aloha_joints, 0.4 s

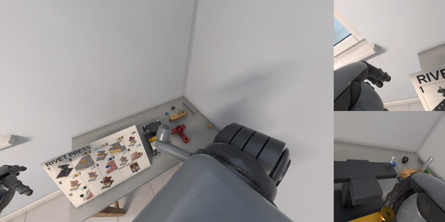R joints -17 21 -19 105 -22 -69 92, 444 -334 845, 17 9 -98, 48 -87 0, 18, tips 15 30 123, 25 67 124, 6 63 124, -13 41 64. L joints 13 51 -23 122 25 -80 53, 556 266 1058, 1 -1 -100, -98 -18 0, 96, tips 17 13 122, 29 -106 123, 6 -107 125, -18 -107 121. Torso joints 792. Base. Head -44 47. Camera 106 -57 1547, 49 -48 -73, -70 -71 0
[0.235, 0.897, -0.404, 2.125, 0.441, -1.404, 0.932, 1.00, 0.017, 0.013, 0.122, 0.029, -0.106, 0.123, 0.006, -0.107, 0.125, -0.018, -0.107, 0.121, -0.295, 0.375, -0.327, 1.841, -0.390, -1.197, 1.610, 0.19, 0.015, 0.030, 0.123, 0.025, 0.067, 0.124, 0.006, 0.063, 0.124, -0.013, 0.041, 0.064, 0.792, 0.000, 0.000, 0.000, -0.774, 0.814]

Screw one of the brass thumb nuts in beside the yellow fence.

[0.233, 0.897, -0.405, 2.128, 0.439, -1.404, 0.934, 1.00, 0.017, 0.013, 0.122, 0.029, -0.106, 0.123, 0.006, -0.107, 0.125, -0.018, -0.107, 0.121, -0.230, 0.242, -0.301, 1.770, -0.503, -1.373, 1.777, 0.21, 0.015, 0.029, 0.123, 0.025, 0.068, 0.124, 0.006, 0.064, 0.124, -0.013, 0.041, 0.065, 0.792, 0.000, 0.000, 0.000, -0.774, 0.814]
